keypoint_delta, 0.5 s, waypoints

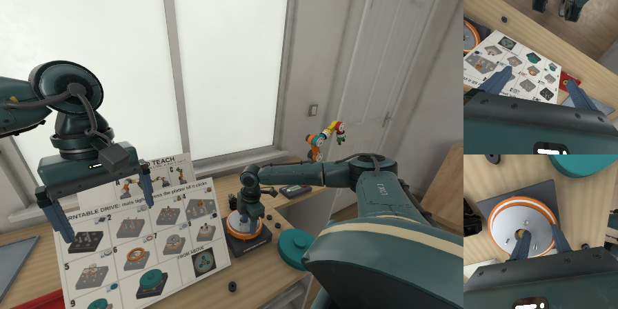R 63 491 469, 0 100 0, 43 0 -90, 42. L -210 219 234, 0 100 0, -74 0 -68, 110. Base. Camera 575, 0 40 91, 100 0 0

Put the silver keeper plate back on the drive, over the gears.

R501500500494500514506500486 L500500500 B500500500
